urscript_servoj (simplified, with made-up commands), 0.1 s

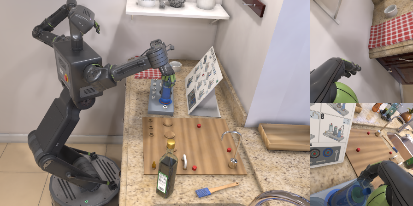R joints 126 36 -121 107 95 -106 145, 446 -256 157, 0 0 -100, 7 -100 0, 52, tips 14 13 124, 24 80 125, 6 80 126, -10 42 57, -22 42 51. L joints 112 107 -62 131 103 -97 26, 260 405 250, 0 -1 -100, -100 0 0, 96, tips 15 12 123, 21 -106 124, 4 -106 125, -13 -107 122, -28 -104 102. Torso joints 421. Base. Camera -466 -1403 1022, 48 67 -57, 83 -55 7
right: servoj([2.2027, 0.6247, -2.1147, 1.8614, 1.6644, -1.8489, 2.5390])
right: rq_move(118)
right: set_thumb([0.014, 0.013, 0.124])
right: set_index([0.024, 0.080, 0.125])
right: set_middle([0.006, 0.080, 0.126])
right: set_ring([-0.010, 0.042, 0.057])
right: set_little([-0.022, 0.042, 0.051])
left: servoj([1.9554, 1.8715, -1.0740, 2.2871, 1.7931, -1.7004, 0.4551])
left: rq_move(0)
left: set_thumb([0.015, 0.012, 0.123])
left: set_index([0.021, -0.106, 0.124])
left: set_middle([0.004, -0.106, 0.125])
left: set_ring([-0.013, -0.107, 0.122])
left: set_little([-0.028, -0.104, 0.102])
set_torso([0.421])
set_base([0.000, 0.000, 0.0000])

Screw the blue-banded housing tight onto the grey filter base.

right: servoj([2.2099, 0.5308, -2.1954, 1.6847, 1.8817, -1.8918, 2.7871])
right: rq_move(157)
right: set_thumb([0.016, 0.034, 0.121])
right: set_index([0.023, 0.070, 0.124])
right: set_middle([0.005, 0.069, 0.123])
right: set_little([-0.021, 0.041, 0.051])
left: servoj([1.9557, 1.8724, -1.0737, 2.2869, 1.7944, -1.7007, 0.4547])
set_base([0.000, 0.000, -0.0001])
